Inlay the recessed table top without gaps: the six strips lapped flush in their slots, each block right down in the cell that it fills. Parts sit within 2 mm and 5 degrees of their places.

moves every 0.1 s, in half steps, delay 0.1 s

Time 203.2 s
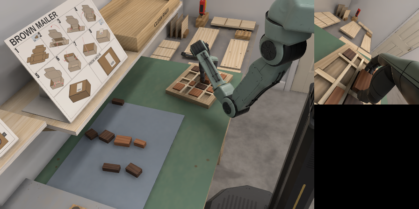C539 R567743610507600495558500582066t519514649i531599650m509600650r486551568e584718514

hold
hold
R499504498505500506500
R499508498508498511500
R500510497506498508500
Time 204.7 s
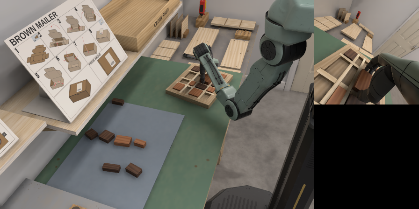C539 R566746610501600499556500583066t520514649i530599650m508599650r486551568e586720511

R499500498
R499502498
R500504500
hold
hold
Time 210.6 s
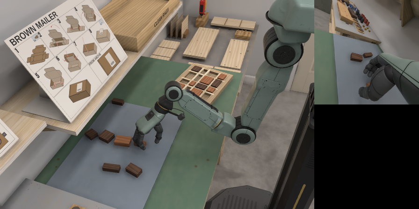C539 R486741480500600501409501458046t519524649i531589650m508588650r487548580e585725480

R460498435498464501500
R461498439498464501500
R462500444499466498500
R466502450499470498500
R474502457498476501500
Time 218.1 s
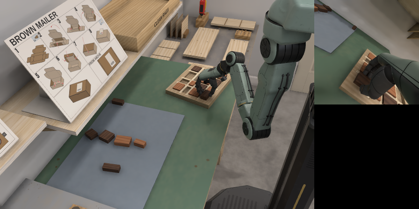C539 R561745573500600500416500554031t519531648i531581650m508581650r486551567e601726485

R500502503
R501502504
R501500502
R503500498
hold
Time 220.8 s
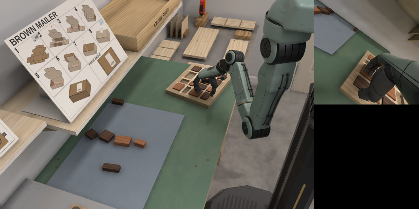C539 R559742572500600501414500550055t520519648i531594650m508594650r487548578e601726486

R447494461500472500500r500500501
R441500456498468501500r500500501
R433500452498466501500
R428500448498464501500
R427500447498462501500
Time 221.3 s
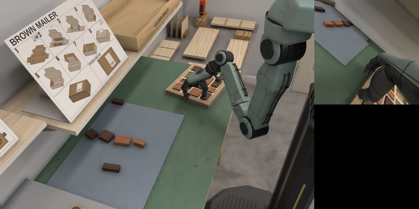C539 R542741560500600501403500524056t520519648i531594650m508594650r487548579e599726487

R429500446498462501500
R429500446498462501500
R428500448498462501500
R428498448500462503500
R427500447500462503500
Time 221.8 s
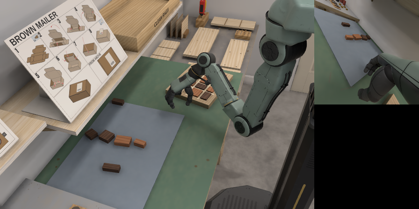C539 R523741546501600500401501487056t520519648i531594650m508594650r487548579e594725491

R427500447498462501500
R427500447498464501500
R427500447498464501500
R428498448498462501500
R428498448498462501500
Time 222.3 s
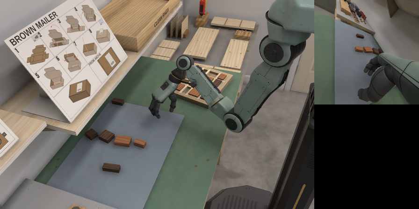C539 R502741531501600500412501453056t520519648i531594650m508594650r487548580e583723496

R427500447500462503500
R427500447500462503500
R427500447498462501500
R427498447498464501500
R427498447498464501500
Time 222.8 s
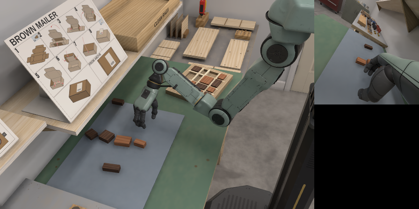C539 R482741516501600500435501424056t520519648i531594650m508594650r487548580e567717500

R428500448498462501500
R429500450500464503500
R430498452500466503500
R440498457501470502500
R450502465501474502500
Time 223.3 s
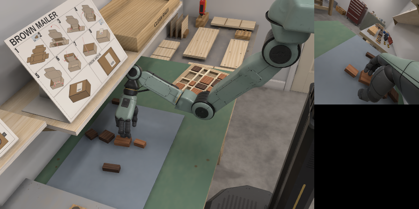C539 R463741503500600500464500407056t520519648i531594650m508594650r487548580e547707501

R463506473498480501500
R477508482498488501500
R487506489500494503500
R495502496
R498500501500500500500
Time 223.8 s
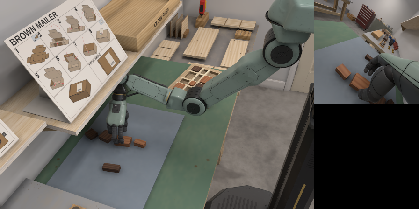C539 R455743497500600500477500403056t520519648i531594650m508594650r487548580e537700500

hold
R500500500
R500508500
R500522500
R501530502
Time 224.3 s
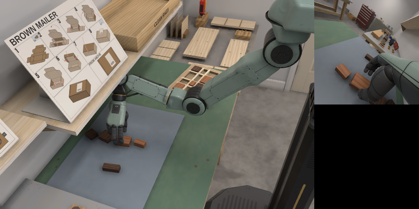C539 R455744497500600500477500403056t520519648i531594650m508594650r487548580e537699500

R500528500
R500516500
hold
R500500500
hold
Rt500503500i500497500m500496500
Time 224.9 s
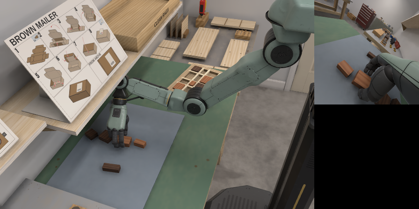C539 R455749497500600500477500403056t520519648i531594650m508594650r487548580e538700500

Rt500505500i500495500m500494500
Ri500495500
Rt500504500i500495500m500494500
Rt500503500i500495500m500494500
Rt500499500i500495500m500499499
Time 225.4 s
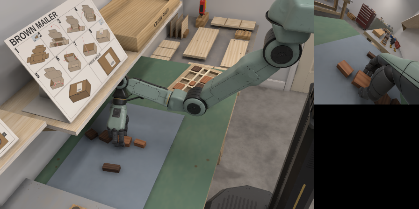C539 R455749497500600500477500403045t520523649i531587650m508587650r487548580e538700499

Rt500505500i500498500m500497499
Rt501517497i499495499m499493498r500500497
Rt502528493i499490497m499488496r500500496
Rt502528493i499488497m499487496
Rt502528493i499485497m500485496r500500497
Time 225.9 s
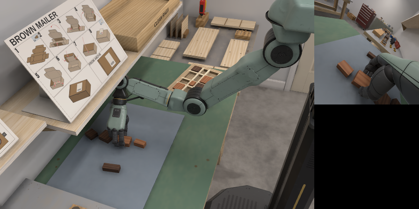C539 R455749497500600500477500403041t520525648i531586650m508586650r487548576e538700499

Rm500485495r500500497
Rr500500497
Rr500501497
hold
R500492500r500501497
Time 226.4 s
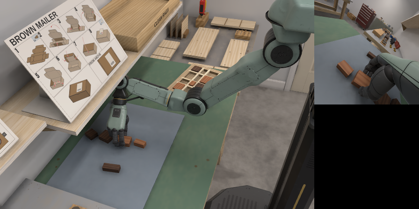C539 R455749497500600500477500403041t520525649i531585650m509585650r487549572e538700500

R500482500
R502468503500502500500r500501497
R508460511500504500500
R520464528500512500500
R535480549500522500500
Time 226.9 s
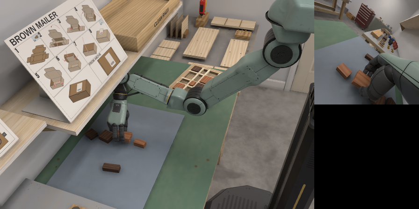C539 R456742499500600500475500403041t520525649i531585650m509585650r486551568e538700500

R548492566500528500500
R555498579499534498500
R558500584499536498500
R558502584500536500500
R558502584500536500500
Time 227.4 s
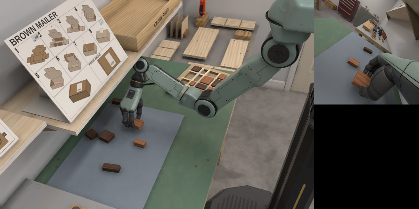C539 R471740519499600500447499415041t520525649i531585650m509585650r487551568e551708505

R558500584500536497500
R559500585500536497500
R559500585502536499500
R559502585502536499500
R559500585502536499500
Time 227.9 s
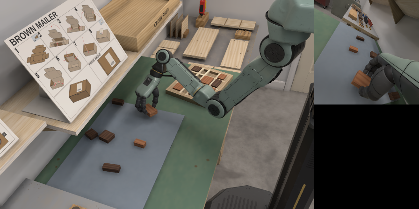C539 R487740542500600500421499439041t520525649i531585650m509585650r487551568e565714510

R558500584502536499500
R558500584502536499500
R558500584500536500500
R558500584500538500500
R559500585502538499500
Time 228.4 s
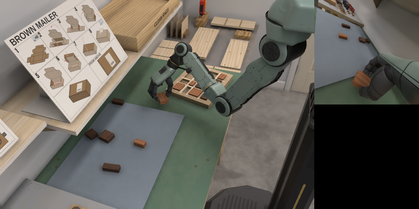C539 R503740566499600499405499470041t520525649i531585650m509585650r487551568e576716514

R558500584502536499500
R558500584502536499500
R559500585502536499500
R559500585502536499500
R558498584502536499500
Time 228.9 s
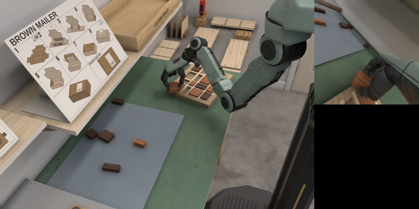C539 R520740589499600499400499505041t520525649i531585650m509585650r487551568e583715519

R558498584502536499500
R558500584502538499500
R557500582502536499500
R553498580502534499500
R546500570502530499500
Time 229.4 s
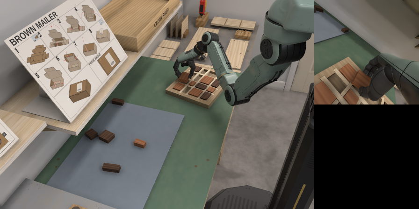C539 R536740612499600499408500539041t520525649i531585650m509585650r487551568e588712527

R538502556502524499500
R528504542502518499500
R518506529503512500500
R511506515503508500500
R504504505
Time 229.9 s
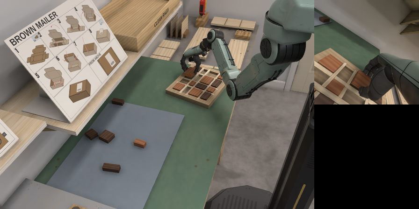C539 R545742625499600499417499555041t520525649i531585650m509585650r487551568e591710532

Rt503529492i498486496m499486496r500501500
hold
hold
R496510498500500497500
R496518498
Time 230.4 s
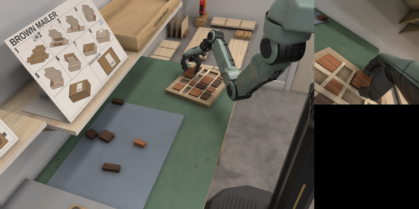C539 R545742625499600500417500556041t520525648i531585650m508585650r486551568e591710532

R498516497
R500506497
R499502498
R497502502
hold
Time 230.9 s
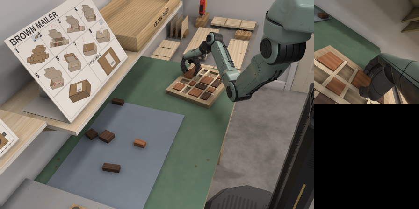C539 R545745624500600500417500556041t520525648i531585650m508585650r486551568e591710531

R500500503
R502500503
R503500500
hold
R499502498
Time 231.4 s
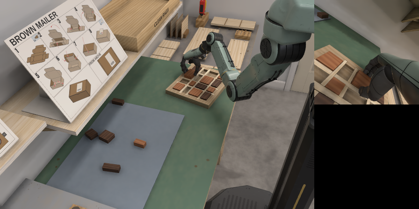C539 R545745625500600500417500556041t520525648i531585650m508585650r486551568e591710531

R499504498
R499506498
hold
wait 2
Rt501515497i499493499m500493498
Rt500499500i500499500m500499500
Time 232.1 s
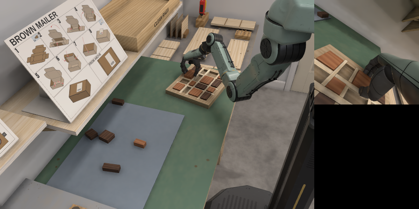C539 R545746625500600500417500556041t520525648i531585650m508585650r486551568e591710531

Ri500501500m500501500
R500500500
Rt500501500i500501500m500501500
Rt501500500i500501500m500501500
Rt500496500i500505500m500505500r500500501
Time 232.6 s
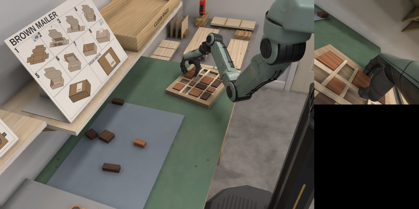C539 R545746625500600500417500556045t520522649i531587650m508587650r486551568e591711531

Ri500505500m500506500r500498505
Rt500498500i500503500m500504500r500499506
Rr500499507
R499494498t500505500i500496500m500494499r500498508
R499482498t500506500i500495500
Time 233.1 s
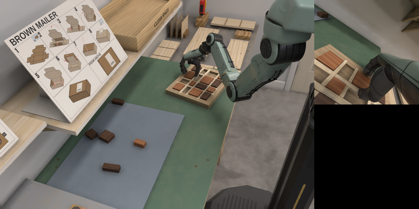C539 R545746625500600500417500556053t520519649i531592650m509592650r487550575e591710531

R493476487500494500500i500495500m500494500
R485478469500488500500t500504500i500495500m500496500
R474486450500482500500t500504500
R466494436500476500500t499500500i500499500m500499500
R461498425497472500500t500504499i500498499m500497499r500501499
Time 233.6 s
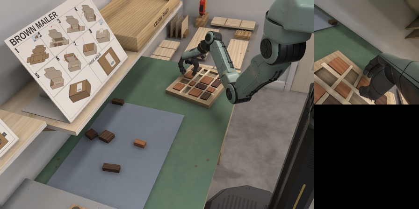C539 R541741616500600501412500547038t520527649i531584650m508584650r487548580e590712528

R456500416497468500500t500501500i500499500m500499500r500501500
R452500409498466501500t500502500
R450502408498466501500t500505500i500498500m500498500r500500498
R450500408500464500500t499500500i500501500m500501500r500499500
R452500406499464498500t500499500
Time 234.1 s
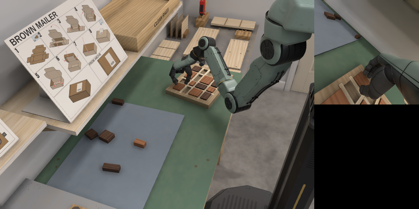C539 R528741593500600501402500518032t520531648i531582650m508582650r487549579e587716519

R451500405497464500500r500500501
R449500406497464500500
R450502408498466501500
R450502408498466501500
R452500406497464500500
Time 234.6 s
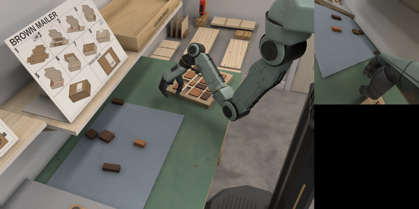C539 R514741567501600501401501485035t520529648i531584650m509584650r487548580e584719510

R452500406497464500500
R450500408498466501500
R450500408498466501500
R452500406498464501500
R449500406498464501500
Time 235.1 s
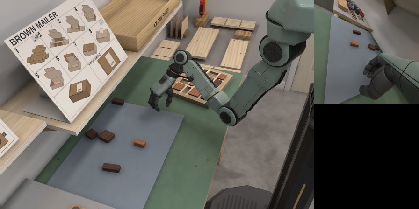C539 R501741542501600501412501453035t520529648i531584650m509584650r487548580e579720503

R450500408497466500500
R450500408497466500500
R450500408498466501500
R452498406498466501500
R453498411498466501500
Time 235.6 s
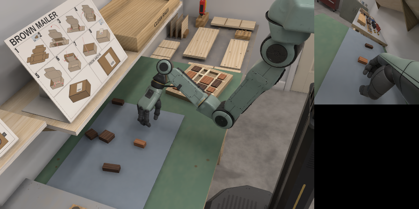C539 R487742516501600501432502427036t520529648i531584650m509584650r487548580e571719499

R453500415498468501500
R461502425498472501500
R467502437498476501500
R476504453498484501500
R484508472498490501500
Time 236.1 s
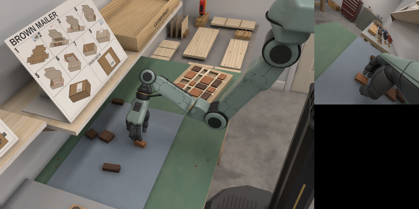C539 R476742495500600501454501411036t520529648i531584650m509584650r487548580e560716494

R491508484498494501500
hold
R500500500
hold
hold
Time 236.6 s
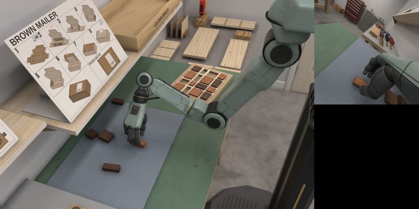C539 R475743492500600501457501410036t520529648i531584650m509584650r487548580e559715493

R500516500497500500500
R502530499
R502530499
R500522500
R500512500
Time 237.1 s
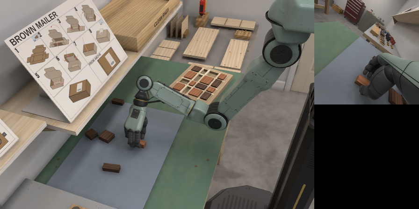C539 R475748492500600499457500410036t520529648i531584650m509584650r487548580e560716493

hold
hold
Rt500501500i500499500m500499500
Rt500504500i500496500m500495500
Ri500496500
Rt500504500i500496500m500495500
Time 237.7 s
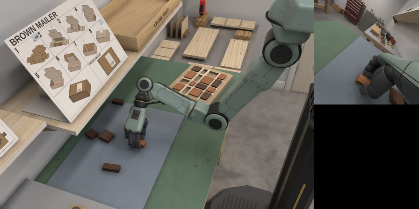C539 R475749492500600500457500410030t520531648i531581650m509581650r487548580e560716493

Rt500503500i500496500m500495500
Rt500503500i500496500m500495500
Rt500499500i500495500m499500500
Rt500505499i499498500m499498499
Rt501516496i499495498m499493497r500500497
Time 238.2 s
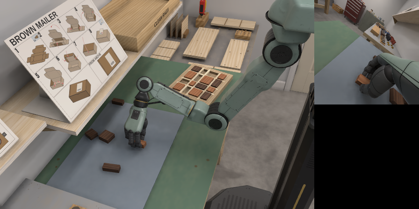C539 R475749492500600500457500410025t520532649i531576650m508577650r487548580e560716493

Rt502526492i498490496m500488495r500500496
Rt503527491i498488496m500487495
Ri498487496m500486495r500500497
Rr500500497
Rt502526491r500500497
